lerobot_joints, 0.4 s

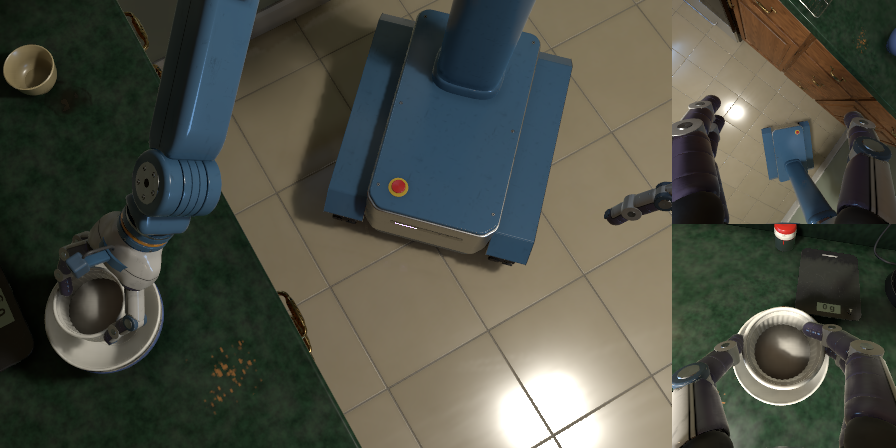R joints 132 10 73 118 31 -19, 761 -405 155, 53 -45 -72, -57 -82 9, 71, tips 0 -50 146, 12 27 145, -12 49 146. L joints 172 7 94 9 -57 76, 571 212 341, 34 -24 -91, -18 -97 19, 126, tips 0 75 145, 12 -74 147, -12 -74 147. Torso joints 739. Camera 850 -66 1068, -28 -8 -96, -27 96 0
{"right_j1.pos": 131.8, "right_j2.pos": 9.7, "right_j3.pos": 73.2, "right_j4.pos": 118.2, "right_j5.pos": 31.0, "right_j6.pos": -18.9, "right_grip.pos": 56, "right_thumb_x.pos": 0.0, "right_thumb_y.pos": -49.6, "right_thumb_z.pos": 145.7, "right_index_x.pos": 11.5, "right_index_y.pos": 27.4, "right_index_z.pos": 145.4, "right_middle_x.pos": -11.5, "right_middle_y.pos": 48.7, "right_middle_z.pos": 146.4, "left_j1.pos": 171.8, "left_j2.pos": 7.4, "left_j3.pos": 93.7, "left_j4.pos": 8.7, "left_j5.pos": -57.5, "left_j6.pos": 75.9, "left_grip.pos": 100, "left_thumb_x.pos": 0.0, "left_thumb_y.pos": 75.2, "left_thumb_z.pos": 145.4, "left_index_x.pos": 11.5, "left_index_y.pos": -74.1, "left_index_z.pos": 146.5, "left_middle_x.pos": -11.5, "left_middle_y.pos": -74.1, "left_middle_z.pos": 146.5, "t1.pos": 739.4}

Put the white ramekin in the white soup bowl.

{"right_j1.pos": 131.0, "right_j2.pos": 9.8, "right_j3.pos": 73.1, "right_j4.pos": 117.2, "right_j5.pos": 30.4, "right_j6.pos": -17.7, "right_grip.pos": 44, "right_thumb_x.pos": 0.0, "right_thumb_y.pos": -33.9, "right_thumb_z.pos": 145.1, "right_index_x.pos": 11.5, "right_index_y.pos": 27.1, "right_index_z.pos": 145.3, "right_middle_x.pos": -11.5, "right_middle_y.pos": 24.7, "right_middle_z.pos": 144.4, "left_j1.pos": 171.7, "left_j2.pos": 7.5, "left_j3.pos": 93.6, "left_j4.pos": 8.7, "left_j5.pos": -57.5, "left_j6.pos": 75.9, "left_grip.pos": 100, "left_thumb_x.pos": 0.0, "left_thumb_y.pos": 75.2, "left_thumb_z.pos": 145.4, "left_index_x.pos": 11.5, "left_index_y.pos": -74.1, "left_index_z.pos": 146.5, "left_middle_x.pos": -11.5, "left_middle_y.pos": -74.1, "left_middle_z.pos": 146.5, "t1.pos": 739.4}
